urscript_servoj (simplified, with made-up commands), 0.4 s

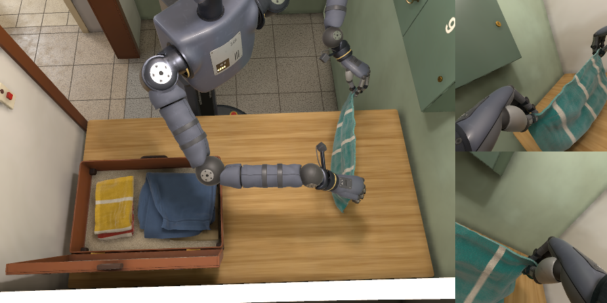R joints 59 11 -60 70 46 -40 12, 692 71 237, 26 28 -92, 71 59 38, 0, tips 16 43 124, 21 53 126, 4 49 126, -13 47 122, -27 49 109. L joints 52 96 -87 137 -10 -43 118, 441 350 237, 44 -18 -88, -88 -29 -38, 0, tips 15 -42 124, 22 -52 126, 3 -49 126, -13 -47 121, -28 -49 109. Torso joints 799. Base. Camera 662 -431 1402, -28 21 -94, 65 76 -2
right: servoj([1.0352, 0.1985, -1.0434, 1.2224, 0.8032, -0.6910, 0.2035])
right: rq_move(255)
right: set_thumb([0.016, 0.043, 0.124])
right: set_index([0.021, 0.053, 0.126])
right: set_middle([0.004, 0.049, 0.126])
right: set_ring([-0.013, 0.047, 0.122])
right: set_little([-0.027, 0.049, 0.109])
left: servoj([0.9119, 1.6773, -1.5260, 2.3836, -0.1749, -0.7437, 2.0554])
left: rq_move(255)
left: set_thumb([0.015, -0.042, 0.124])
left: set_index([0.022, -0.052, 0.126])
left: set_middle([0.003, -0.049, 0.126])
left: set_ring([-0.013, -0.047, 0.121])
left: set_little([-0.028, -0.049, 0.109])
set_torso([0.799])
set_base([0.000, 0.000, 0.0000])

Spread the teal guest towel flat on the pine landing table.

right: servoj([1.0246, 0.2058, -1.0469, 1.2345, 0.8036, -0.6923, 0.2021])
right: set_thumb([0.022, 0.085, 0.097])
right: set_index([0.019, 0.027, 0.112])
right: set_middle([0.006, 0.034, 0.118])
left: servoj([0.9017, 1.6749, -1.5396, 2.3944, -0.1972, -0.7619, 2.0727])
left: set_thumb([0.022, -0.086, 0.096])
left: set_index([0.018, -0.027, 0.112])
left: set_middle([0.006, -0.035, 0.117])
set_base([0.000, 0.000, 0.0006])
